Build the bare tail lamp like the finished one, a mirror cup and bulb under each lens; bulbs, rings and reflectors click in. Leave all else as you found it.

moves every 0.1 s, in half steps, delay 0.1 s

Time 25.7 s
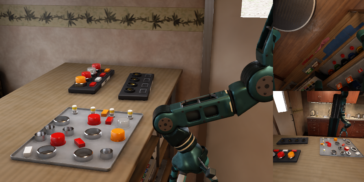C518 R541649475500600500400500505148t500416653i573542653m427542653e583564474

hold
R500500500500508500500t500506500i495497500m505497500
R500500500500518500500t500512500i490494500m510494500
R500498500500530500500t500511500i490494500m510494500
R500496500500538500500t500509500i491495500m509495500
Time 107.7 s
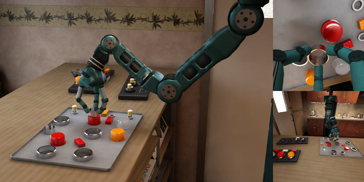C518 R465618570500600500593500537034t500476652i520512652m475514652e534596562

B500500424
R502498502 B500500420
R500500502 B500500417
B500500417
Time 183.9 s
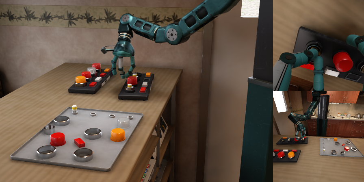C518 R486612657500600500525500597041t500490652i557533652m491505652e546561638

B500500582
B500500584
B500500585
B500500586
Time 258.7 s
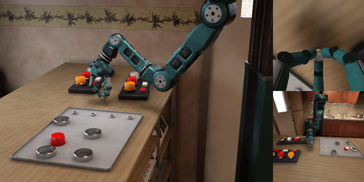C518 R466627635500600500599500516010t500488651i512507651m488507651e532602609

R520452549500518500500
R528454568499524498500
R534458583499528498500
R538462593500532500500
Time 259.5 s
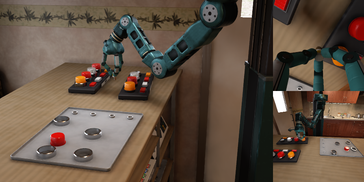C518 R477609665500600499598500481010t500488651i512507651m488507651e532592625

R541478598500530500500
R542492599500530500500
R540498600502530499500
R540498600503530501500
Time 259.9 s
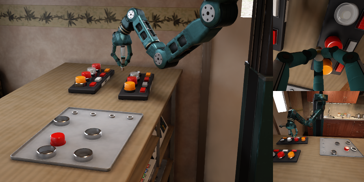C518 R486605686500600499592500460010t500488651i512507651m488507651e535585636

R540498600503528501500
R542502599502528499500
R540512596500526500500
R536526591501524502500
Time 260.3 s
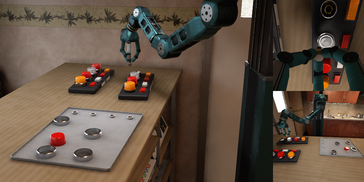C518 R495605707500600499581499441010t500488651i512507651m488507651e539576646

R529542572503518501500
R520550552503512501500
R510546527503506501500
R502532511
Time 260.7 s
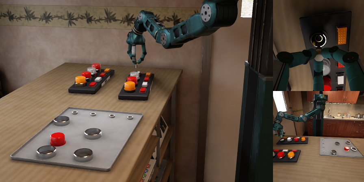C518 R501613723500600499572499431010t500488651i512507651m488507651e542568653

R498518501t500535472i457476452m543477454
Ri457476452m543477454
R500500500i457476452m543477454
Ri457476452m543477454
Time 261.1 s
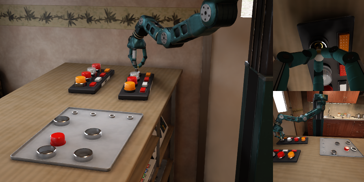C518 R502617724500600500571500430010t500488651i512507651m488507651e543568653

R500500500i457476452m543477454
R499506498500502500500i457476452m543477454
R499514498i457476452m543477454
R499518498i457476452m543477454
R500518500i457476452m543477454
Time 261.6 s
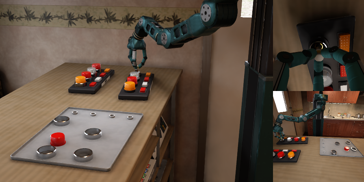C518 R502618724500600500571500429010t500488651i512507651m488507651e543568653

R500516500i457476452m543477454
R500514500i457476452m543477454
R500510500i457476452m543477455
R500508500i457476452m543477455
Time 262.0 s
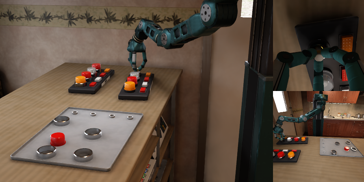C518 R502622724500600500571500429010t500488651i512507651m488507651e543569652

R500504500i457476452m543477455
Ri457476452m543477455
Ri457476452m543477454
Ri457476452m543477454
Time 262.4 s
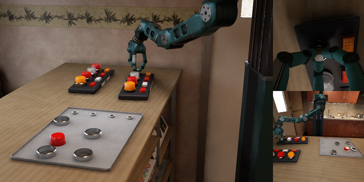C518 R502623724500600500571500429010t500488651i512507651m488507651e543569652

R500504500i457476452m543477455
R500518500i457476452m543477455
R500532500i457476452m543477454
R502544499i457476453m543477455
R502552499
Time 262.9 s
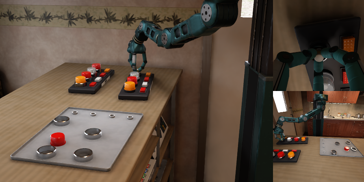C518 R502623724499600501571501429010t500488651i512507651m488507651e543568653

R501552497t500535472i458476455
R500548500
R500532500
R500514500
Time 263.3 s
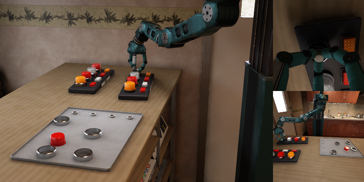C518 R502624724498600502571502429010t500488650i512507650m488507650e543568653

R500504500
R500496500
R502494499
hold
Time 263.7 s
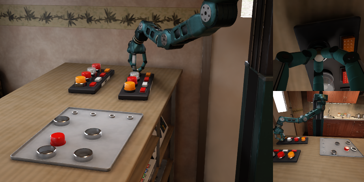C518 R502623724500600500571500429010t500488650i512507651m488507651e543569652

hold
R501496502t500528481i465480469m535480469
R501498502t500510495i486492492m514492492
Rt500499500i500500501m500500501
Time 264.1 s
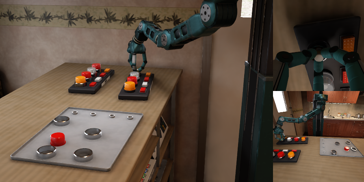C518 R502623724500600500571500429010t500488650i512507651m488507651e543569652

Rt500499500i501500500m499500500
Rt500499499i501501499m499500499
R500498500t500499499i501501499m499500499
R500492500t500494500i504503500m496502500
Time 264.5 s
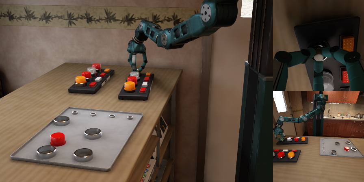C518 R502623724500600500571500429016t500485651i514508652m485509652e543569652

R500484500t500486501i511506501m489506500
R501470497t500482502i515509501m484509500
R498460494t500480501i517510501m483510500
R491454475500496500500t500481501i517510501m483510501
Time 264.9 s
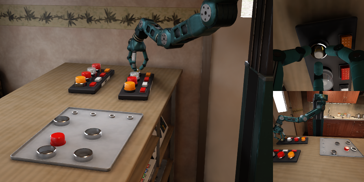C518 R502619724499600500571500429037t500472652i523513652m476514652e543569653

R482454447500490500500t500484500i515509500m486508500
R474470417499484498500m491505500
R466484398499480498500m495503500
R462494388499478498500
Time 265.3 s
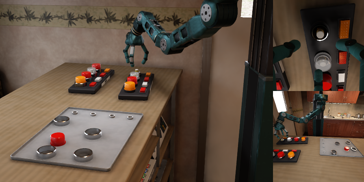C518 R499611715499600500575501434079t500452652i541524653m459524652e541576648

R460500390498478501500
R460502390497476499500
R462502388497474499500
R462500388499474498500
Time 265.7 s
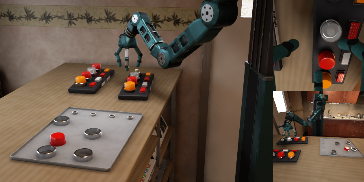C518 R491610691499600501585501447082t500451652i543525652m457525652e538588636

R460500390499474498500
R460500390497472499500
R462502388498470501500
R463502390498470501500
